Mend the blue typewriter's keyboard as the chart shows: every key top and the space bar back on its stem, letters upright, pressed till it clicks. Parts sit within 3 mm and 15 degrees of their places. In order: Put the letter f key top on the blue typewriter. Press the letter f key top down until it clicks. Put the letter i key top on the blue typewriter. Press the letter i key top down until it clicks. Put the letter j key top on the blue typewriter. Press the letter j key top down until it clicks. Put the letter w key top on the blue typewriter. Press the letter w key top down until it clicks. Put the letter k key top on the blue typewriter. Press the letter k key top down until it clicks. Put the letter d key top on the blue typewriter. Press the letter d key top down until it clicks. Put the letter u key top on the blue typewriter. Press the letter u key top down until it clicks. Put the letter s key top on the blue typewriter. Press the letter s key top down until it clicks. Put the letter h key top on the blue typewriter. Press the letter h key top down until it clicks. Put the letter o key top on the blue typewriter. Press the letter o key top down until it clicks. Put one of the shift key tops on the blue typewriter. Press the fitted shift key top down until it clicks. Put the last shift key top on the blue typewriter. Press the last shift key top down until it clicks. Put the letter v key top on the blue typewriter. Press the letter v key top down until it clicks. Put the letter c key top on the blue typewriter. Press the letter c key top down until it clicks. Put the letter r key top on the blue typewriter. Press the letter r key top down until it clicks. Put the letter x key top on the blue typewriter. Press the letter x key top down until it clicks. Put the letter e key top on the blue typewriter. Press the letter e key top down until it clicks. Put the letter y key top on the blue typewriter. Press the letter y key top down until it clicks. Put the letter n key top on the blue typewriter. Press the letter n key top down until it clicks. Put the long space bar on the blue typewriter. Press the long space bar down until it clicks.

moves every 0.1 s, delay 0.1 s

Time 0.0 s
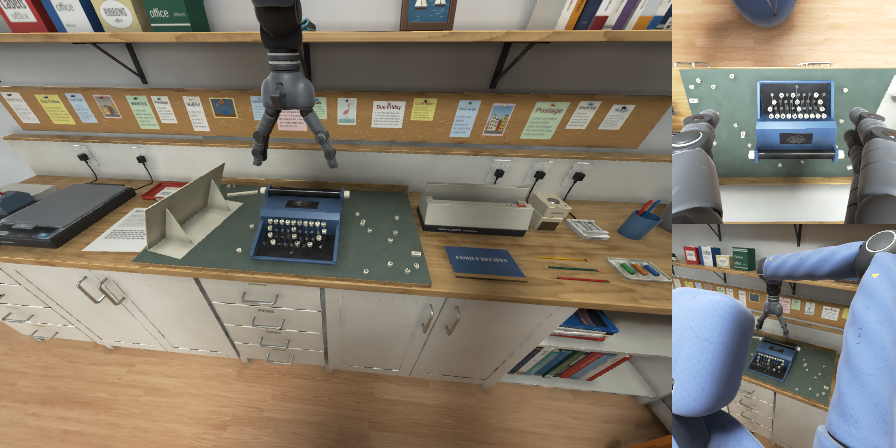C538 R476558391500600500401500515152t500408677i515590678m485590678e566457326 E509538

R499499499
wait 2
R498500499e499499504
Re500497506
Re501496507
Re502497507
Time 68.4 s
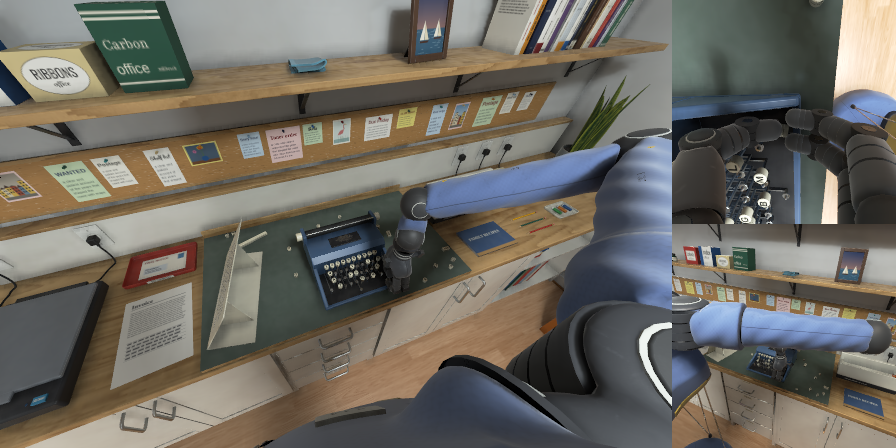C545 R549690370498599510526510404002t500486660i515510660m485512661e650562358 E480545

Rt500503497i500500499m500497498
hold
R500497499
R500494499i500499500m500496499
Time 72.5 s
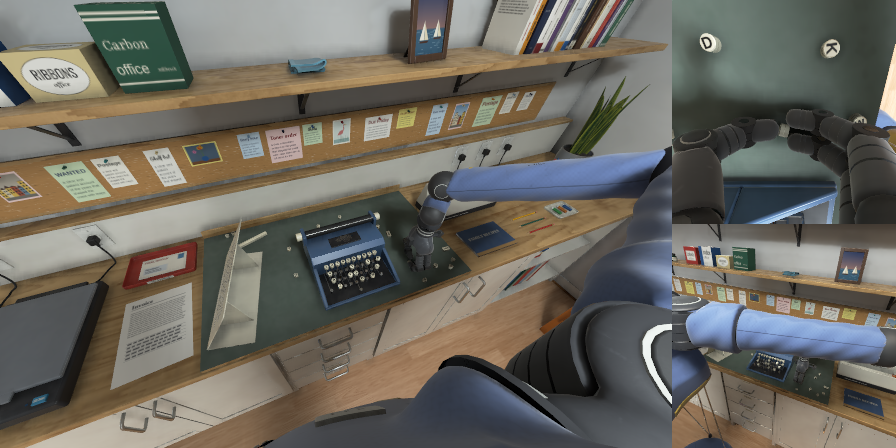C545 R574694393499600503526504403015t500479659i515516660m485519660e661561345 E480545

Rt500491499
hold
Rt500499500
hold
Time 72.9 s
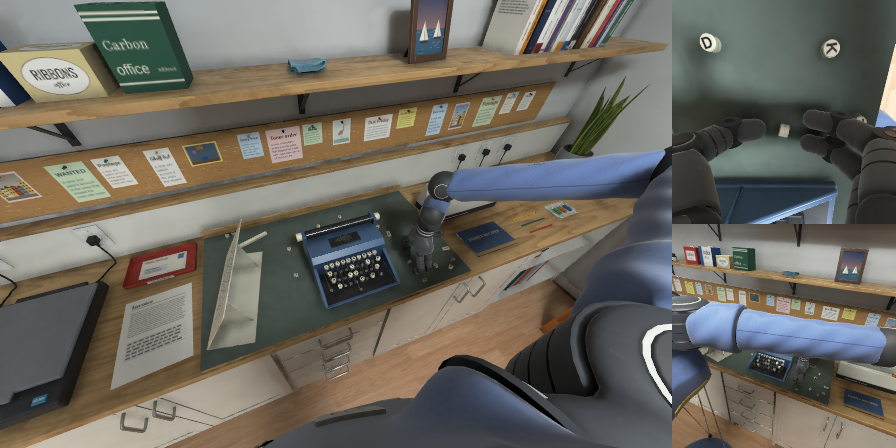C545 R574694393499600503526504403040t500468658i515530660m485530660e661561345 E480545

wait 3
R499498498
R498498498499500499500
R497498498
R496498498498500499500
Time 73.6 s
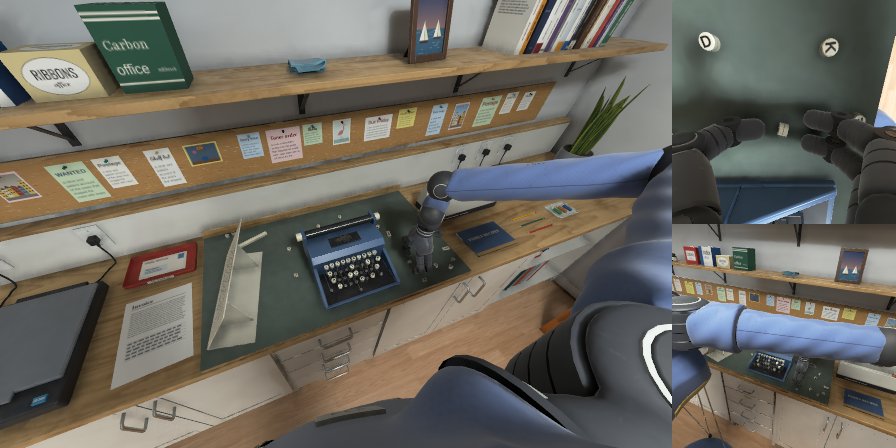C545 R573694393499600503526503403041t500467659i515530660m485530660e660561347 E480545

R497497497
R497497498498500500500
R498498498
R498498498
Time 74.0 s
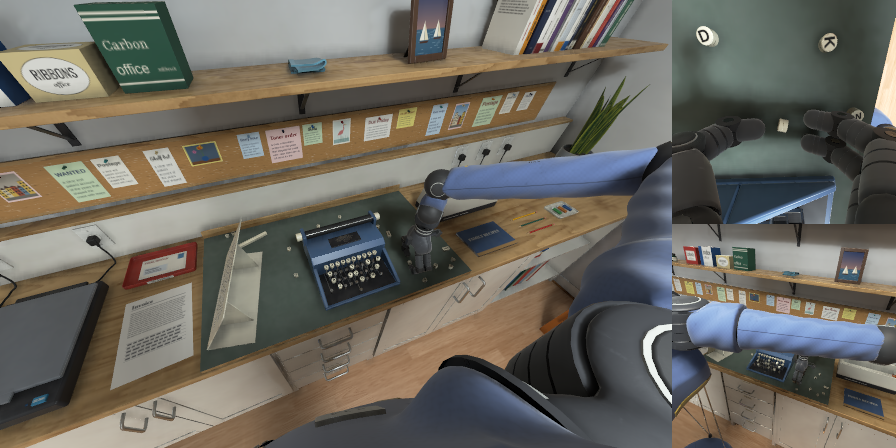C545 R573694392500600500526500403041t500467659i515530660m485530660e659561348 E480545

hold
hold
hold
R500500496500507499500
R500500493500514499500
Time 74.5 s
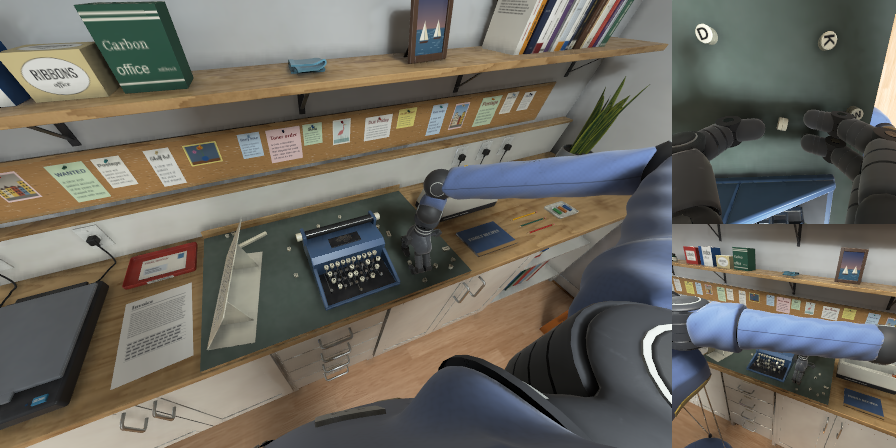C545 R573694392500600500525500403041t500467659i515530660m485530660e659561348 E480545

R499500492500515500500
R499499492500512500500
R499499491500507500500e502498498
R500499490500503500500
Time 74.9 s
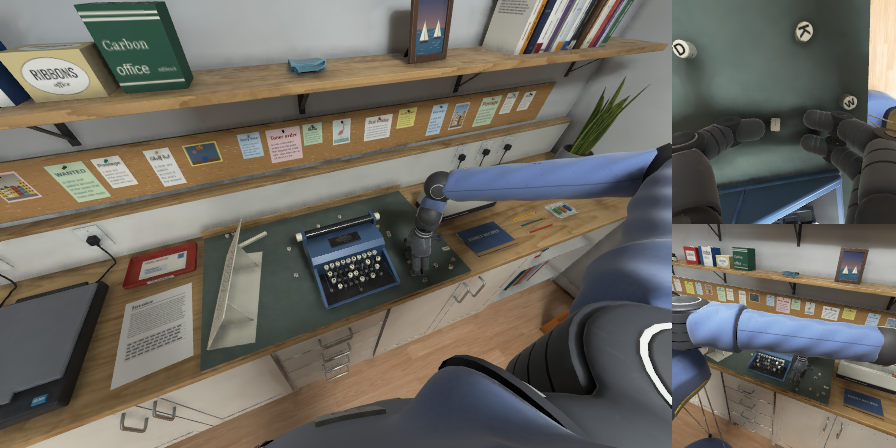C545 R573694389500600500507500400041t500467659i515530660m485530660e660561347 E480545

R500499491
R500499492
R499498495
R499498496
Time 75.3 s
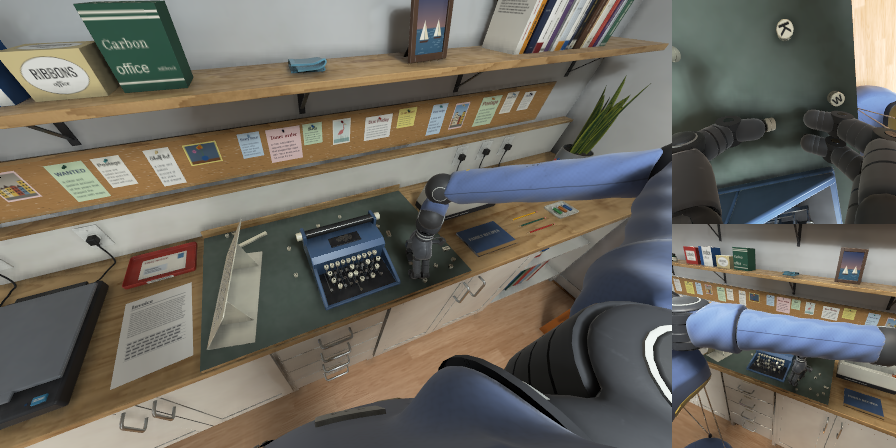C545 R573694386500600500505500400041t500468659i515530660m485530660e661560346 E480545

R500495498
R500490499
R499483501
R499479503
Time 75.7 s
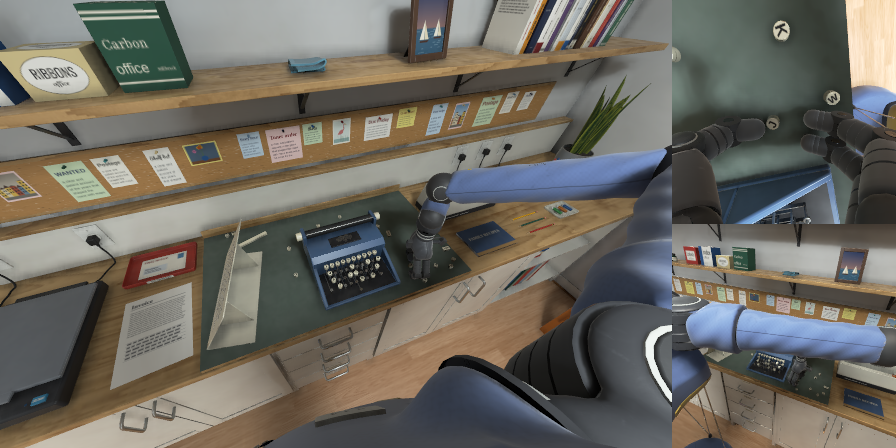C545 R573691385500600500505500400041t500468659i515530660m485530660e661560345 E480545

R499485503
R499493500
hold
hold
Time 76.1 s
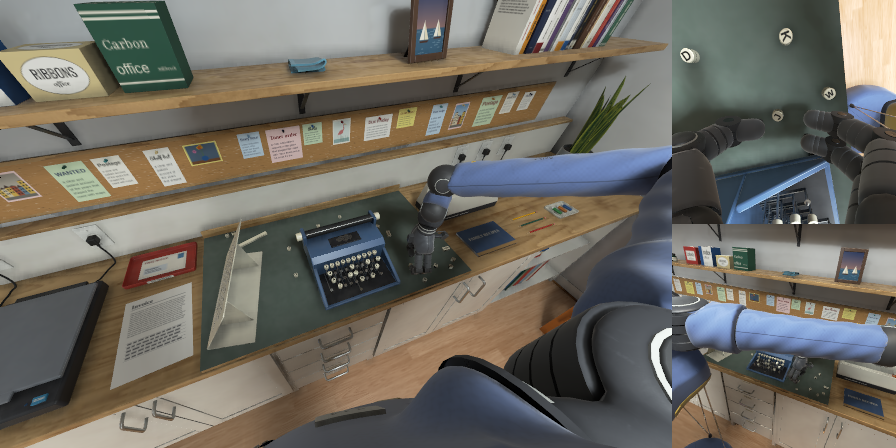C545 R573687387500600500505500400041t500468659i515530660m485530660e662559345 E480545

R499494499500494500500t500505500i500496500m500495500
R499489499500487500500t500506500i500490500m500490500
R499490499500477500500i500495500m500495500
R498494499500468500500t500503500i500495500m500495500
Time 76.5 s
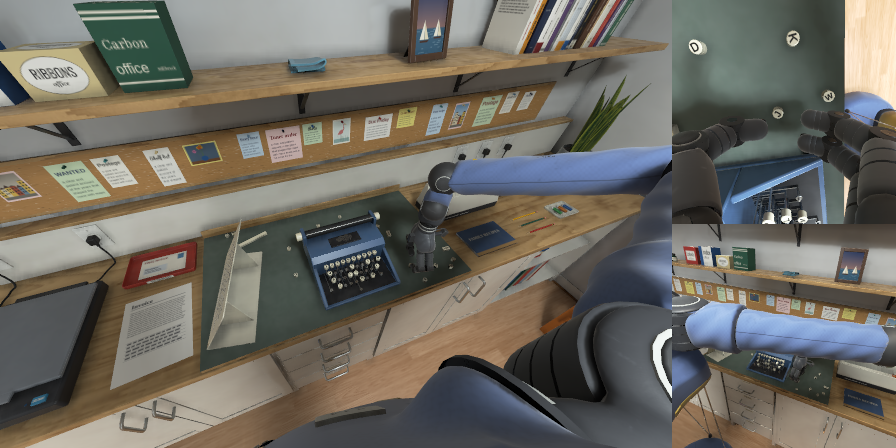C545 R573684387500600500523500403029t500473659i515524660m485524660e662558344 E480545

R498496500501463500500t500502500i500496500m500496500e499496501
R498496500501462500500t500502500
R498496500500466500500t500503500
R498498499500471500500t500500499i500499500
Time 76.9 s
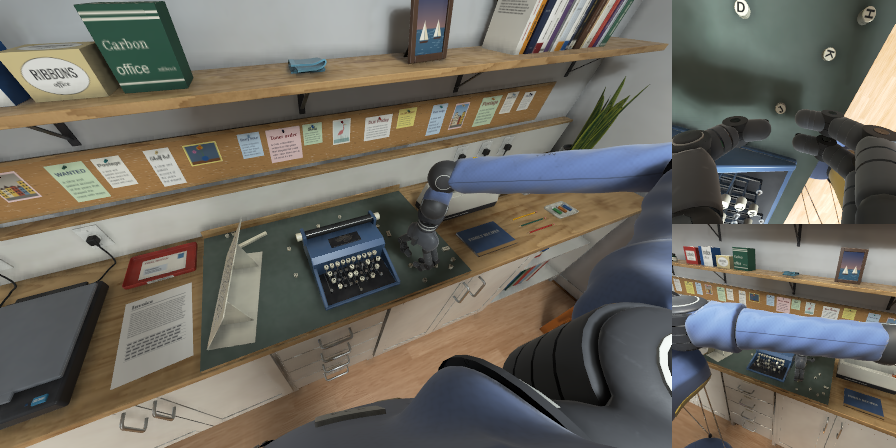C545 R572683387500600500569500427023t500475659i515520660m485520660e662557345 E480545

R498501499500479500500t500502499i500498499m500498499
R499503499500487500500t500503500i500500499m500500499
R499502499500494500500t500502499i500499499m500499499
Rt500503499i500498499m500498499
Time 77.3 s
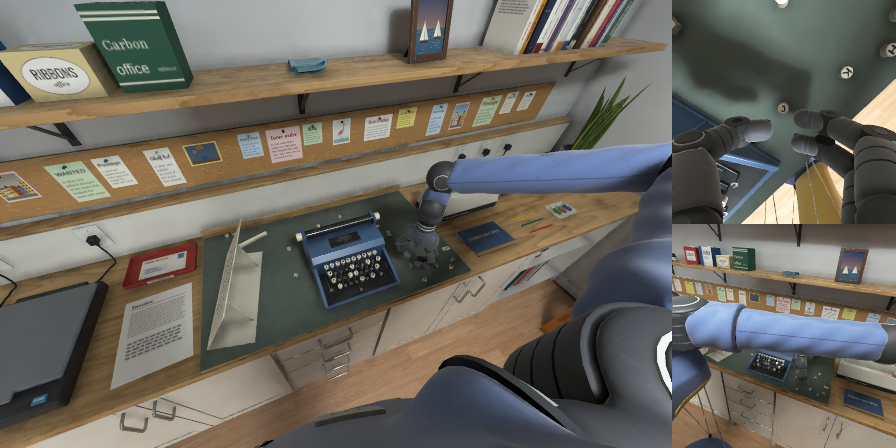C545 R572685387500600500583500444019t500478658i515519659m485519659e661558346 E480545

Rt500501500i500501501m500501501
Ri500501501
R500500499
R500507499500498500500m500501500
R501516499500497500500
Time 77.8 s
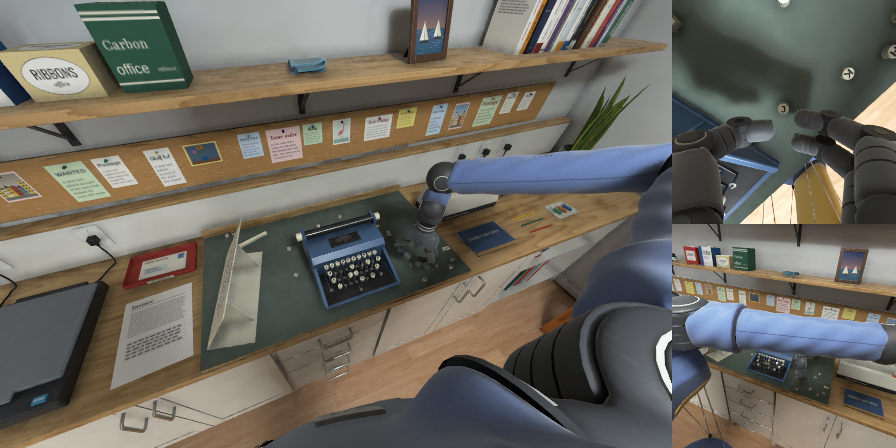C545 R572686387500600500584500445019t500478658i515520660m485520660e661558346 E480545

R500519499
R500517499
R500512499
R500507499
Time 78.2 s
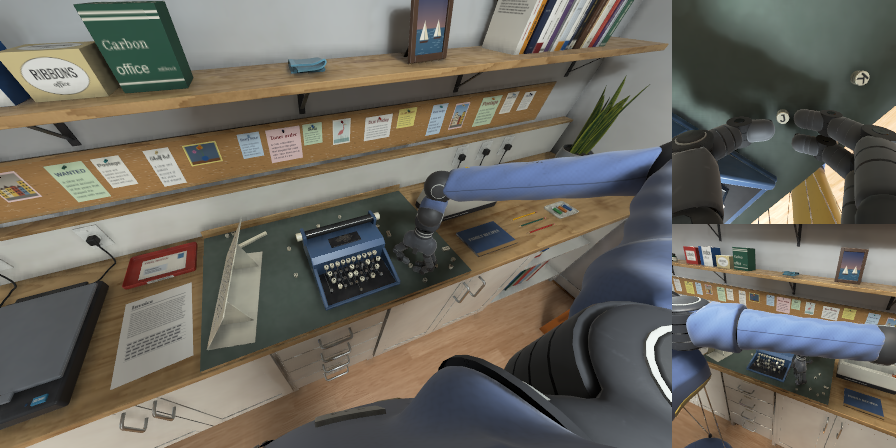C545 R572694387500600500584500446019t500478658i515520660m485520660e660560347 E480545

R499503498
hold
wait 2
Rt500505500i500495500m500495500
hold
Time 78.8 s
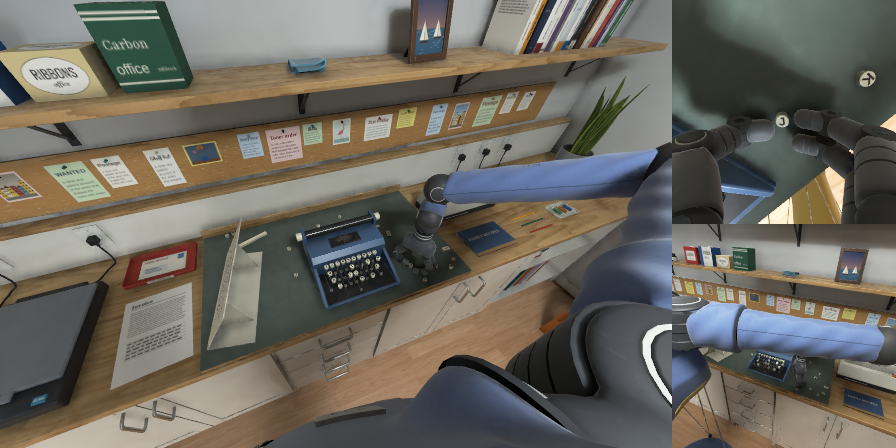C545 R572695387500600500584500446019t500479658i515520660m485520660e660561347 E480545

Ri500495500m500495500
Rt500499500i500499500m500499500
Rt500501499i500499499m500499499
Rt500502500i500498500m500498500
Rt500501500i500499500m500499500
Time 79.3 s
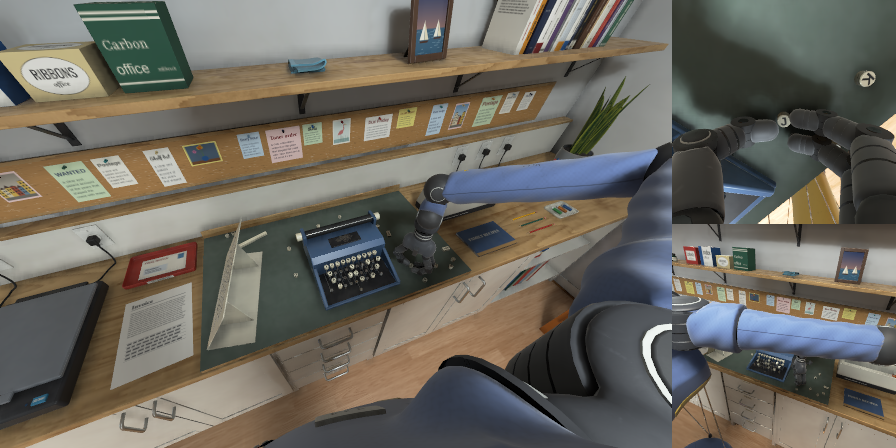C545 R572695387500600500584500446010t500483658i515515660m485515660e660561347 E480545

Rt500502499i500497499m500497499
hold
Rt500502499i500497499
R499497499e499497501
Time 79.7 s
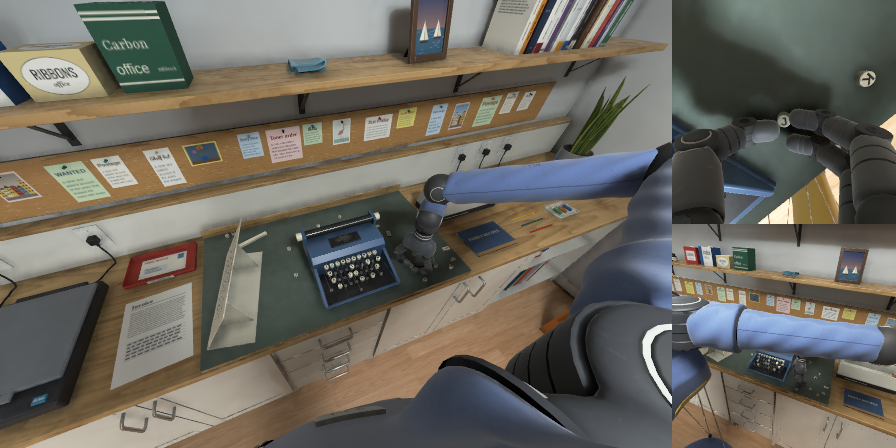C545 R572695387500600500584500446008t500484658i515514660m485513659e660561347 E480545

R499493499m500499500
R499488499i500496499
R500483499m500499500
R500481499t500503499
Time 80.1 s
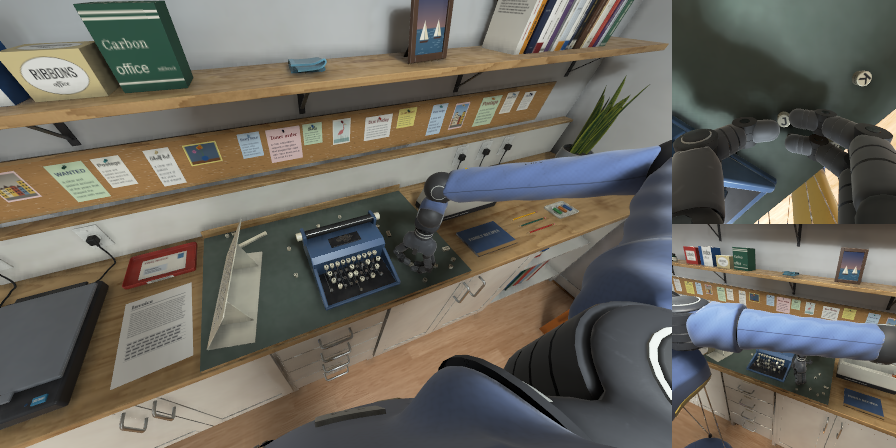C545 R572692387500600500584500446007t500484658i515514661m485512659e660559346 E480545

R500482499i500496498m500499500
R499486499
hold
Rt500502499
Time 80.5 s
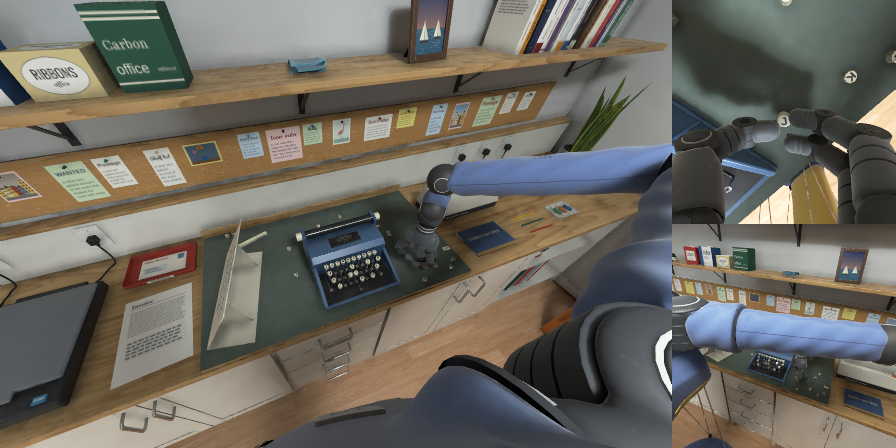C545 R572686387500600500584500446006t500484658i515514661m485511659e661558345 E480545

Ri500497498
Rt500501500m500501501
R494495497
R483488493
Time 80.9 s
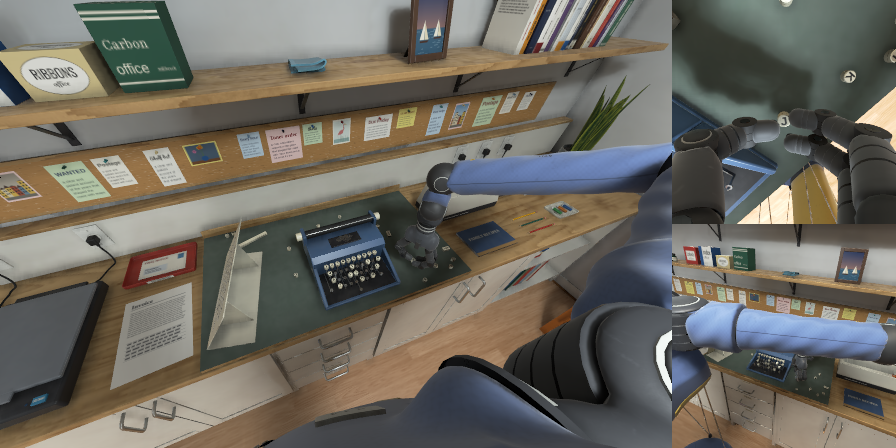C545 R572686387500600500584500446007t500484659i515514661m485511659e661558346 E480545

R469480490500494500500t500501499i500498499
R458473487500485500500e480491524
R451472484500474500500m500501500e471488530
R447476483500466500500e466488534
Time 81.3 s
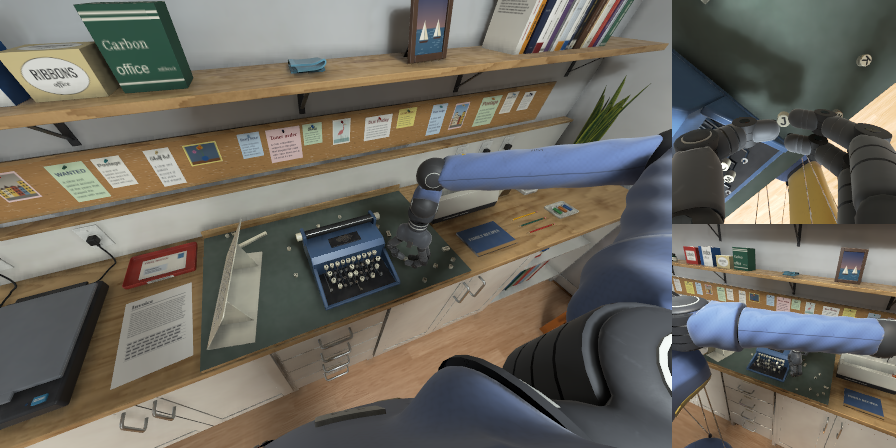C545 R558677383500600500591500459007t500483659i515514660m485512660e652554355 E480545

R445484482500463500500
R445493482500467500500
R452503484500476500500t500502499m500499500
R463511488499489500500i500497499
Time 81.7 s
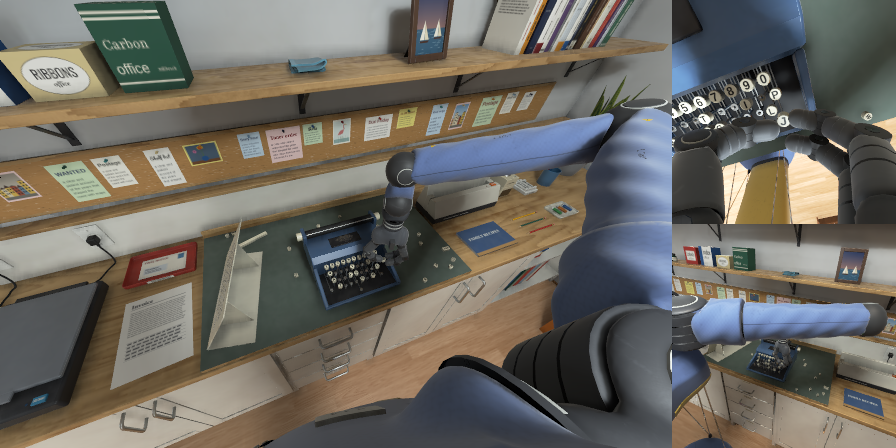C545 R536673376500600501600500507007t500483659i515514660m485512660e634553371 E480545

R477515492e478508515
R489515495500500501500e492507507
R496511497
Ri500498499
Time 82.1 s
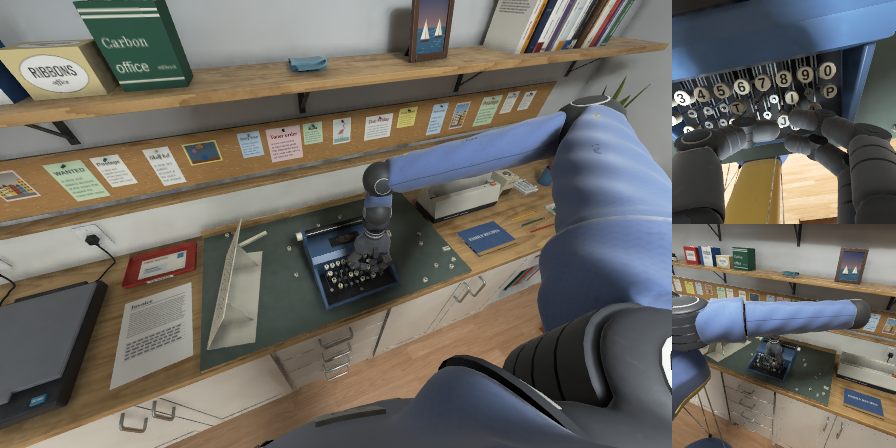C545 R528678373501600500599499513007t500483659i515514661m485511660e628554376 E480545

hold
Rt500501499m500501500
hold
R500500499
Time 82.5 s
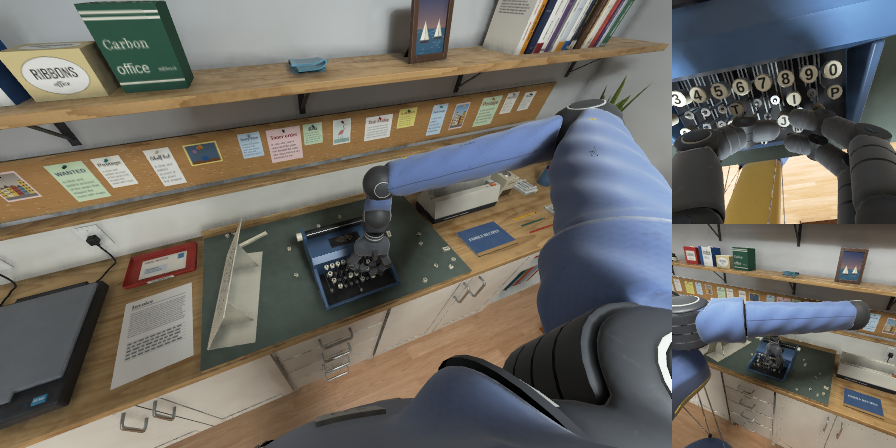C545 R528680373500600500599500513007t500483659i515514661m485512660e627555376 E480545

R500503500
R500503499t500502499
R499501499i500497499m500499500
hold
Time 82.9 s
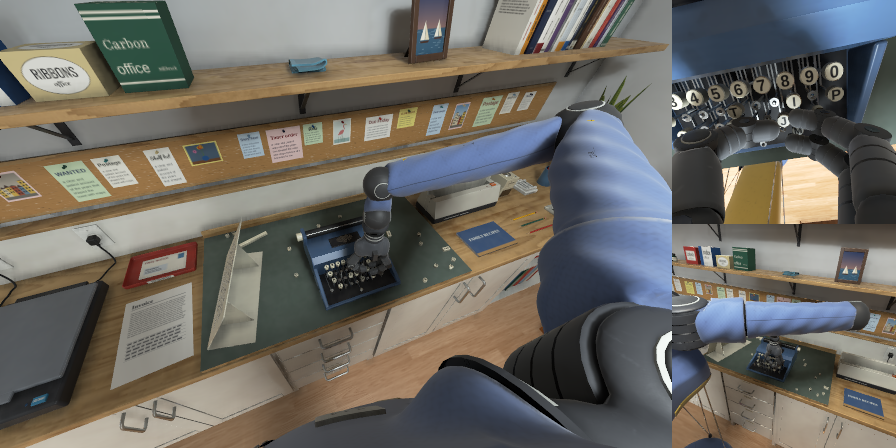C545 R528681373500600500599500512007t500483659i515514661m485512660e627556376 E480545

hold
hold
Rt500501500i500499499
Rt500500499i500500499
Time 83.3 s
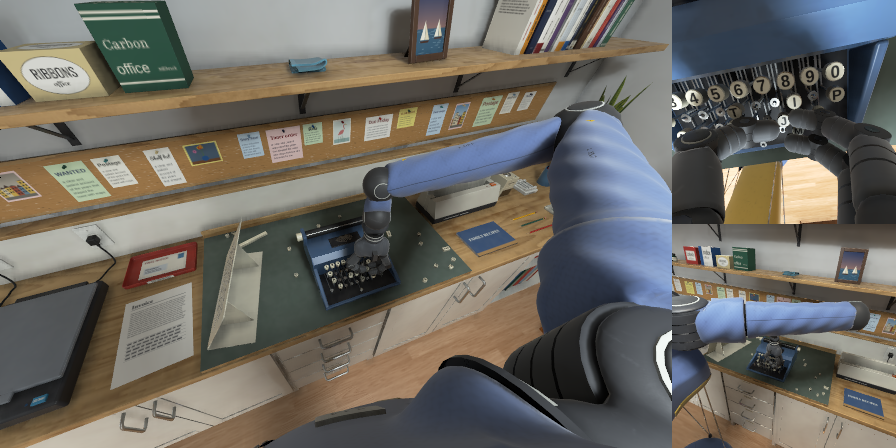C545 R528681373500600500599500512007t500484659i515514661m485511660e627556376 E480545

Rt500498500i500502500m500502500
Rt500497500i500503500m500504500
Rt500495500i500506500m500507500
Rt500496500m500507500
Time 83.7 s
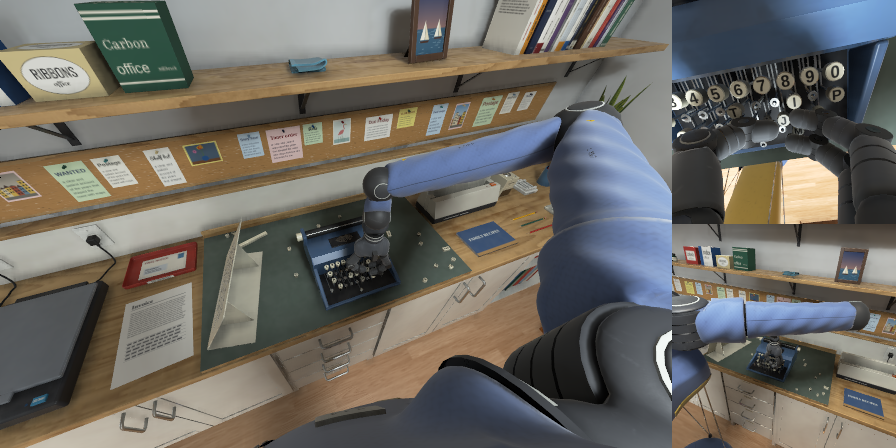C545 R528681373500600500599500512011t500482659i515516661m485514660e627556376 E480545

hold
hold
hold
hold
